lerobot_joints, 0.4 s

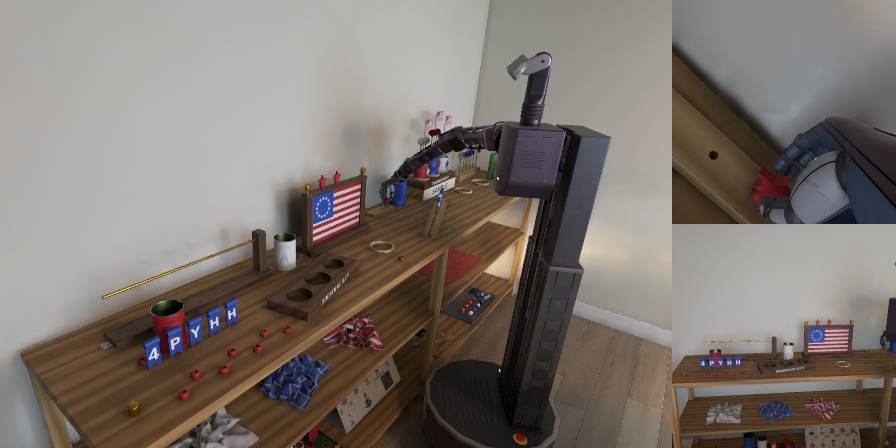R joints 74 65 -118 54 98 -15 20, 500 -554 54, 0 0 -100, 91 -42 0, 24, tips 13 21 104, 17 57 105, 3 58 105, -10 58 102, -23 60 92. Torso joints 771. Base. Camera 437 1454 701, 14 -92 -37, -99 -16 3
{"j1.pos": 73.6, "j2.pos": 65.2, "j3.pos": -118.4, "j4.pos": 53.5, "j5.pos": 97.9, "j6.pos": -15.2, "j7.pos": 20.5, "grip.pos": 29, "thumb_x.pos": 13.1, "thumb_y.pos": 21.5, "thumb_z.pos": 104.2, "index_x.pos": 17.5, "index_y.pos": 57.5, "index_z.pos": 105.4, "middle_x.pos": 2.9, "middle_y.pos": 58.1, "middle_z.pos": 104.8, "ring_x.pos": -10.5, "ring_y.pos": 57.8, "ring_z.pos": 102.4, "little_x.pos": -23.5, "little_y.pos": 59.9, "little_z.pos": 91.8, "t1.pos": 770.8, "forward.pos": 0.0, "left.pos": 0.0, "turn_left.pos": 0.0}

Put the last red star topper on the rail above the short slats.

{"j1.pos": 73.7, "j2.pos": 65.2, "j3.pos": -118.5, "j4.pos": 53.6, "j5.pos": 97.8, "j6.pos": -15.3, "j7.pos": 20.6, "grip.pos": 13, "thumb_x.pos": 12.7, "thumb_y.pos": 27.2, "thumb_z.pos": 104.2, "index_x.pos": 17.4, "index_y.pos": 49.7, "index_z.pos": 105.4, "middle_x.pos": 3.0, "middle_y.pos": 49.1, "middle_z.pos": 104.8, "ring_x.pos": -10.5, "ring_y.pos": 49.5, "ring_z.pos": 102.5, "little_x.pos": -23.5, "little_y.pos": 52.1, "little_z.pos": 91.9, "t1.pos": 770.8, "forward.pos": 0.1, "left.pos": 0.2, "turn_left.pos": 0.0}
